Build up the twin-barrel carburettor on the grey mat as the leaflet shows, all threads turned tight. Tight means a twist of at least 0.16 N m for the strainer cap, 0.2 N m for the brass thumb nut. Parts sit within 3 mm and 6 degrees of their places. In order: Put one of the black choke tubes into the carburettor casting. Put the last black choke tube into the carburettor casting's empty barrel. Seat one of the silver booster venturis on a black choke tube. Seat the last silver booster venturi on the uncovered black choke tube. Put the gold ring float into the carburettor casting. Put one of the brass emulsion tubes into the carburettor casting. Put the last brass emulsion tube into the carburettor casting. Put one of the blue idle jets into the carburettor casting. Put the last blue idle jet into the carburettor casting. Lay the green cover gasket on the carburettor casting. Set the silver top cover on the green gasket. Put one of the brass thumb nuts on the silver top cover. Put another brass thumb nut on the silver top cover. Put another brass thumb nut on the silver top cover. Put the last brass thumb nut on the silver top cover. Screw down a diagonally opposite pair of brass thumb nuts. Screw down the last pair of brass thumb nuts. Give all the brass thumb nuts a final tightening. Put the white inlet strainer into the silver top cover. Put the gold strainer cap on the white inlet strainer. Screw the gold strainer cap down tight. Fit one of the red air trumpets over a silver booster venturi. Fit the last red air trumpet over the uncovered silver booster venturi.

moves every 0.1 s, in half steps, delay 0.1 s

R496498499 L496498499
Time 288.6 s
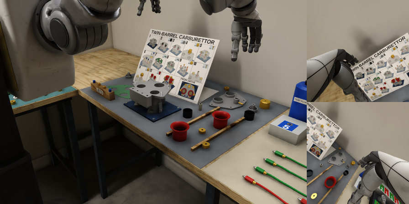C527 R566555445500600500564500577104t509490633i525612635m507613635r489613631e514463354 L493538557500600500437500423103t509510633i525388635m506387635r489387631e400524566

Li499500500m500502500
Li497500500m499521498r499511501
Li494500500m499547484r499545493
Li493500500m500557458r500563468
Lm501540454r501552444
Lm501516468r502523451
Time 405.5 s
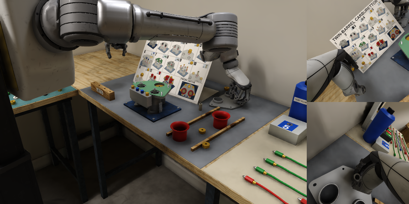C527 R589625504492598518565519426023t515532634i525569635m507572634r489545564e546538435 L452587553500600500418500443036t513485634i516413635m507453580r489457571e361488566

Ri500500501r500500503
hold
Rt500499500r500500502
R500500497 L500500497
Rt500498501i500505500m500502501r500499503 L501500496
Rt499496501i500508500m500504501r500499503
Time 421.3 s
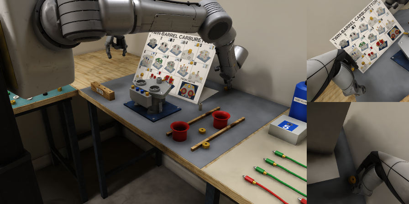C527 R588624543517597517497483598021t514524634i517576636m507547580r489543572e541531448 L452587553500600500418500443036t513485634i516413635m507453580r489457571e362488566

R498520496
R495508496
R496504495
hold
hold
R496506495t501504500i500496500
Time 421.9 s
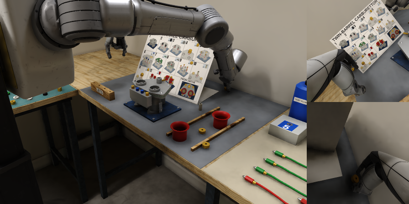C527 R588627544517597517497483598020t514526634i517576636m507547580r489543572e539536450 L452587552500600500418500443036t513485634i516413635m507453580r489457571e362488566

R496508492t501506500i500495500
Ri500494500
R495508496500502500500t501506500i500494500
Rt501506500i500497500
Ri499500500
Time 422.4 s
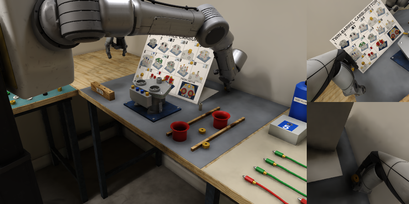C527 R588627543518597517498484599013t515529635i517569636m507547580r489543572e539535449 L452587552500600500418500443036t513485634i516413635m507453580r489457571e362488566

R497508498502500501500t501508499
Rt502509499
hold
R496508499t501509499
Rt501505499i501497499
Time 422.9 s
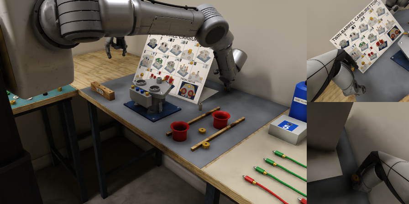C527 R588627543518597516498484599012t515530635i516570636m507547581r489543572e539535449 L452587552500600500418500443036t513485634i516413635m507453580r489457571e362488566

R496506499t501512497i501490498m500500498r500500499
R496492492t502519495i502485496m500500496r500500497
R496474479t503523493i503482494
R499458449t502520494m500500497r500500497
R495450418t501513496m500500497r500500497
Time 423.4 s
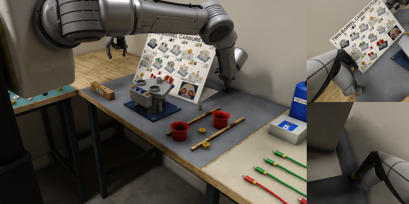C527 R588624541518597517498483599000t518546632i518557632m507547577r489543569e541533446 L453587553500600500418500443036t513485634i516413635m507453580r489457571e362488566

R488448402t500506498i501495498m500500497r500500497
R476450400t500508497i501493498m500500497r500500497
R455452412t499495502i498507503m500499506r500500505
R436454423t499497503i498504503
R423454430t499498502i499502502
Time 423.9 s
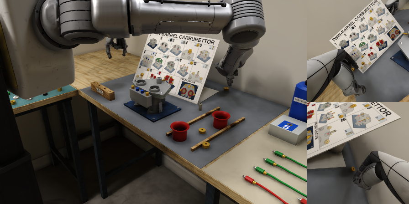C527 R582610517519597517498483598000t517544633i518560634m507547577r489543568e553525412 L453587552500600500418500443036t513485634i516413635m507453580r489457571e362488566

R418454433500502503500t500503501i500497501
R437466451t501504500i501495500
R469486478i501494500
Rt501507497i502492497m500500499r500500499
Rt501514495i502485495m500500497r500500497
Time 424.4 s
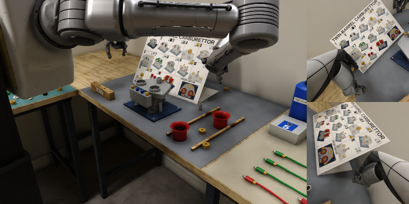C527 R568602505518597518500482598000t517545635i518558636m507547580r489543571e553523391 L452586552500600500418500443036t513485634i516413635m507453580r489457571e362488566

Rt501508497i501492497m500500496r500500497
Rt501505499i501495499m500500496r500500497
R498498499i501496499m500500497r500500497
R517510513496498502500t500499499i500501499m500500499r500500499
R537522531492496504500t498489500i499511500m500500503r500500502
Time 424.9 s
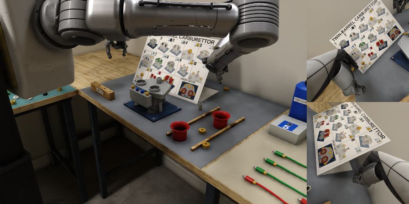C527 R569603505517597517499483599000t518545635i518557636m507547575r489544566e553523392 L453587552500600500418500443036t513485634i516413635m507453580r489457571e362488566

R543524539492496504500t497482499i498520500m500500505r500500505
R539524538492498504500t497483500i498520500
R534524534492498504500i499511499
R536524538492498501500
R543528556e454472670
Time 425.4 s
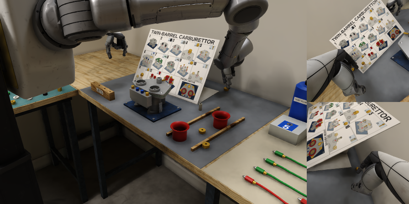C527 R580611515512599510497490599020t514525634i516577636m507547580r489543571e552513415 L453587552500600500418500443036t513485634i516413635m507453580r489457571e362488566

R543534579496500499500e446530661
R526542594e449582628
R509544590e456610590
R496536570e466608557
R489524547e475590532
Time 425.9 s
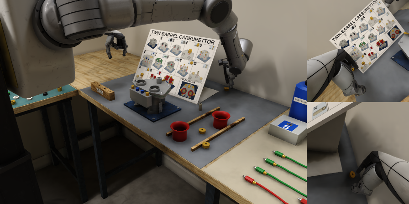C527 R588620538511599507496493600021t514525634i516577635m507547580r489543571e540521451 L453587553500600500418500443036t513485634i516413635m507453580r489457571e362487566

R491512521
hold
R496502495501500498500t500501500
hold
hold
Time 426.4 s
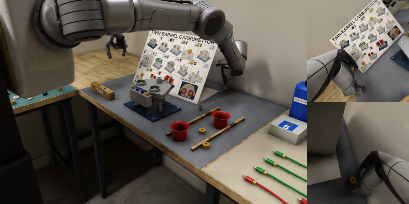C527 R587623543512599508496493600021t514525634i516577635m507547580r489543571e537531454 L452587553500600500418500443036t513485634i516413635m507453580r489457571e362487566

hold
hold
R498496493
hold
hold
R496500495
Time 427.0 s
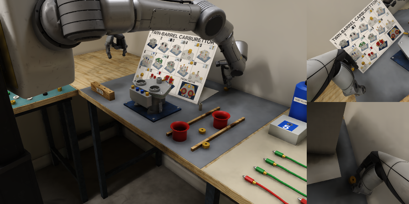C527 R587623542512599508496493600020t514525634i516577635m507547580r489543571e537531454 L452587553500600500418500443036t513485634i516413635m507453580r489457571e362487566

R496510495
R496518495
R496520495
R496516495e493540499
R496508495e496536499
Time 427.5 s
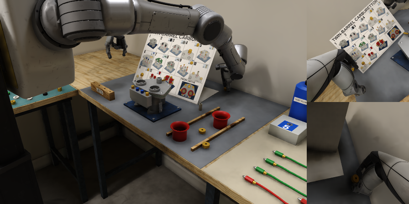C527 R587627542512599508496493600020t514525634i516577635m507547580r489543571e536535454 L453587553500600500418500443036t513485634i516413635m507453580r489457571e362487566

R498504493e496528502
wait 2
Rt500499500
hold
R496500495500500500500t500502500i499499500
R496502495t501505500i500496500
hold
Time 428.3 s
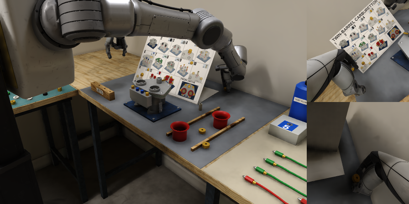C527 R587628542512599507496493600020t515526634i516577635m507547580r489543571e536538453 L452587553500600500418500443036t513485634i516413635m507453580r489457571e362488566

Rt501505500i500495500
Rt501506500i500496500
Ri500495500
Rt501507499i500495500
R497504498t501508499i500495500
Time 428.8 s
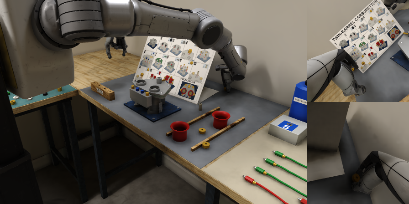C527 R587628542512599507496494600015t515528635i516571636m507547580r489543571e536538453 L452587552500600500418500443036t513485634i516413635m507453580r489457571e362488566

R497504498502502501500t501508499i500495500
Rt501507499i500496499
Rt503513496i502489496m500500498r500500498
Rt502520494i503483494m500500496r500500497
R494502498t502522493i503483494r500500497
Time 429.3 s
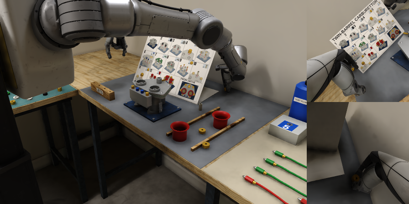C527 R587628542512599507497493600011t515530635i517566636m507547579r489544571e536538454 L452587552500600500418500443036t513485634i516413635m507453580r489457571e362488566

R494494498500498500500t502522493m500500497r500500497
R495486496t502521494m500500497r500500497
R499472489t502521494i503483494m500500497r500500497
R498460473t501515496i501488496m500500497r500501497
R500456442t501513497i501490497m500500497r500501497
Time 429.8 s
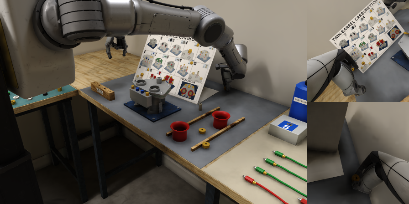C527 R587626541512599507496494600009t515532634i517566635m507547574r489544566e537534453 L453587553500600500418500443036t513485634i516413635m507453580r489457571e362488566

R499454413t501511497i501491497m500500497r500501497
R490452401t501513497i502489497m500500497r500501497
R479452403t501514496i502487496m500501497
R458452414499502502500t501516496i502485495r500501499
R436454423499504502500t502518495i503483494r500501499
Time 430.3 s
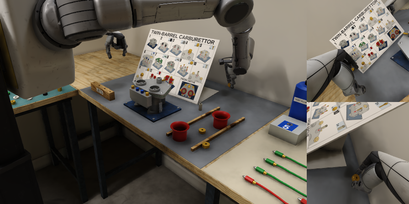C527 R586613521513599508496493600009t515532634i517567636m507547569r489545561e549515429 L453587552500600500418500443036t513485634i516413635m507453580r489457571e362487566

R423454433499506502500t502520494i503481493m500501499
R419454435t502519494
R417456438499504502500t502519494
R415458444500506503500t502519494
R408462456500506503500t502519494e493470457
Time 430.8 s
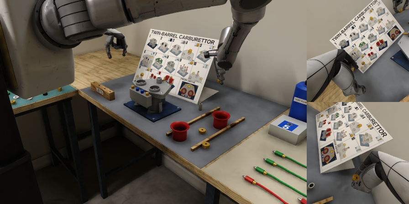C527 R566601503513599507501493600010t516532634i517567635m507549568r489546560e552503402 L453587552500600500418500443036t513485634i516413635m507453580r489457571e362488566

R401466468498504503500t502519494e492470481
R396470487t502519494
R392476505499502502500t502519494
R393484521t502519494
R395490530499502502500t501519494e501500567
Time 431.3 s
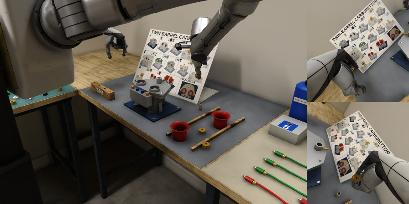C527 R540591497513599507505492600010t516532634i517567635m507549567r489546560e550498395 L453587552500600500418500443036t513485634i516413635m507453580r489457571e362488566

R397490539t501519494
R395490540t501519494
R395492540t501519494
R400494541t501519494e484506599
R410514544500502500500t501519494e482518605
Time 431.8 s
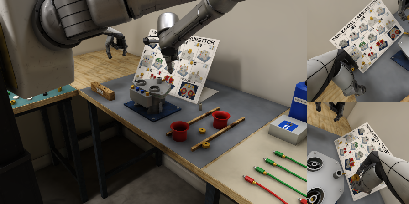C527 R512589507512599506506493600010t516532634i517567635m507549567r489546560e550499415 L453587553500600500418500443036t513485634i516413635m507453580r489457571e362487566

R426536544t501519494e481538599
R451542533t501519494e487542569
R475538519t501519494
R492522504t501517495i503484495
Rt501511497i502489497
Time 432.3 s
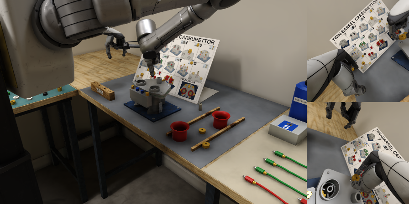C527 R496598517513599505507494600010t516532634i517567635m507549567r489546560e546507436 L452587553500600500418500443036t513485634i516413635m507453580r489457571e362488566

Rt500509498i501491498
Rt500509498
Rt500509498i501490497
Rt500509498
R500498500t500509498
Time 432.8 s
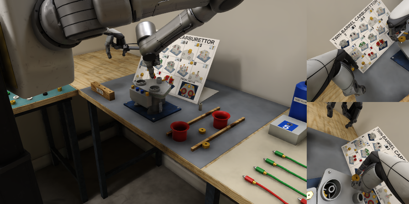C527 R496598517512599506507493600010t515532634i516567636m507549567r489546560e546508437 L452587553500600500418500443036t513485634i516413635m507453580r489457571e362487566

R502498501t500510497
R502498501t500510497
Rt500510498
Rt500510498
Rt500510498
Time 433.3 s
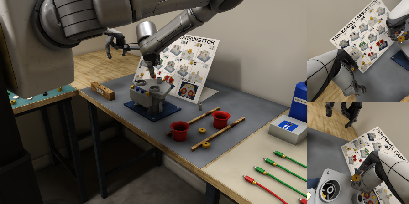C527 R496598518512599506507493600011t515531634i517567635m507549567r489546560e546508437 L452587553500600500418500443036t513485634i516413635m507453580r489457571e362487566

R500498497t500510497
R502500497t500510497
R502502497t500510498
R501502498499500502500t500510498
R498504499t500510498
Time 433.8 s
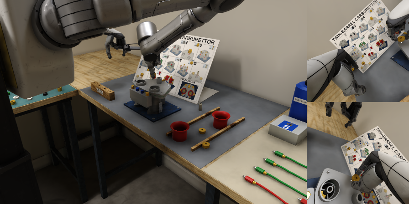C527 R497599518512599506507493600011t515531634i517567635m507549567r489546560e546508436 L452587553500600500418500443036t513485634i516413635m507453580r489457571e362487566

R498506499t500510497
R500506497t500510497
R500506497t500510498
R498506499501504498500t500510498
R498502499500518500500t500510497
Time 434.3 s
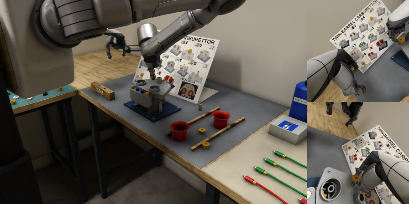C527 R496601518512599505507494600011t515531634i517567635m507549567r489546560e546510437 L452587553500600500418500443036t513485634i516413635m507453580r489457571e362487566

R500500497500532500500t500511497e488506529
R501500498498536499500t500511497
R500500500498536499500t501511498i502489497
R498500499501538498500t500511497
R500500497501538498500t500511497
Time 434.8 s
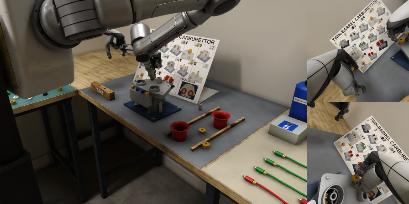C527 R497601518513599502529494596010t515531634i517567635m507549567r489546560e543511443 L452587553500600500418500443036t513485634i516413635m507453580r489457571e362488566

R500500497500536500500t501513496i502488496e480510535
R500500497500536500500t501515496i502486495
R501500498498538499500t501517496i502484495
R500500500498538499500t501519495i502482494
R498500499501536498500t502520494i503482494e479510534
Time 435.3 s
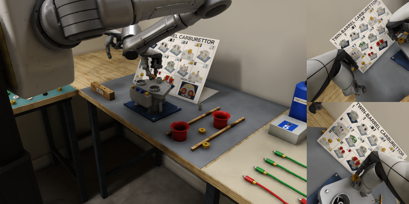C527 R497601518513599498560494580010t515532634i517567635m507549567r489546560e539515451 L452587553500600500418500443036t513485634i516413635m507453580r489457571e362488566

R500500497501536498500t501520494
R501500498500536500500t501520494i503481493
R501500498500536500500t501520494
R501500498498538499500t501520494e481508528
R501500498498538499500t502520494
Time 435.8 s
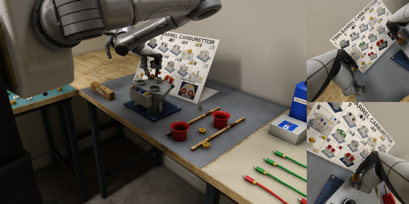C527 R497601518511599494586494551010t515532634i517566635m507549567r489546560e534518459 L452587553500600500418500443036t513485634i516413635m507453580r489457571e362488566

R501498498500536500500t502520494
R500500497500532500500t502520494
Rt501519494i503483494
Rt501515496i502487496
R500498497500500500500t501516495i502485495
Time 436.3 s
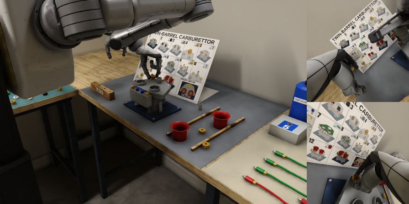C527 R497601518509599490597494525010t515532634i517566635m507549567r489546560e531520464 L452587553500600500418500443036t513485634i516413635m507453580r489457571e362488566

Rt502518495i503482494
Rt501519495
Rt501511497i502489497
R501500498501502498500t500502499i500497499
Rt500499500i499500500
Ri499501500
Rt500499500i500501500
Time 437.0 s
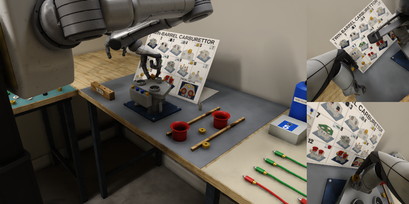C527 R497601518509599490597494524013t515530635i516568636m507549567r489546560e530520464 L452587553500600500418500443036t513485634i516413635m507453580r489457571e362488566

Ri500501500
Rt500497500i500504500
Rt499494500i500507500m500499505r500498504
R501488496t499495500m500499504r500499506
R500460497t500498500m500498508r500499506e500456500
R500436497500498500500m499499508r500499506e493422502
R498430496t500501500r500499505e494426498
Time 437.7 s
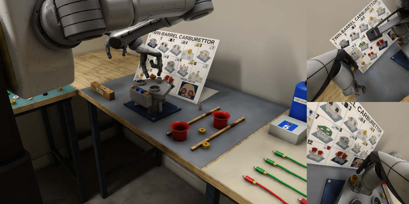C527 R497598518509599490597493524021t514524634i516575636m507547573r489545566e530517464 L452587553500600500418500443036t513485634i516413635m507453580r489457571e362488566

R498440496r500499504
R500466497m500501502
hold
Rm500500501
hold
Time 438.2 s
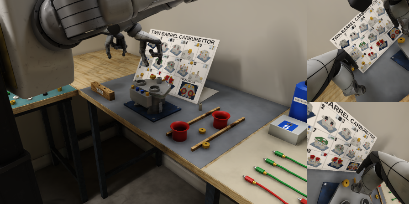C527 R497586518509599490597494525021t514525634i517576636m506547579r489543571e530505463 L452587553500600500418500443036t513485634i516413635m507453580r489457571e362488566

hold
hold
hold
R499500494
hold
R500498497
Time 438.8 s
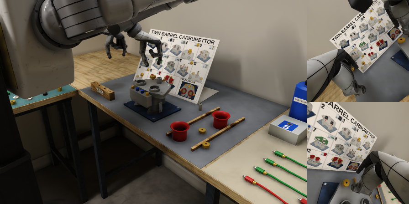C527 R497586518509599490597494525020t514525634i517576636m507547580r489543571e530505463 L452587553500600500418500443036t513485634i516413635m507453580r489457571e362488566

hold
hold
B495497496
B484491486
B470483475
B460477466
